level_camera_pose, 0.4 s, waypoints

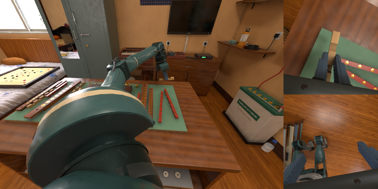R 427 88 -257, 0 100 0, 41 0 -91, 110. L 168 328 677, 36 93 5, 13 0 -99, 13. Base. Head 66 35. Camera 1230, 0 57 82, 100 0 0
R607522186500600500541500409110 L542582419536593505513500401013 B500500500 E500500

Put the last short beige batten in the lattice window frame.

L542579419536593505514500401007
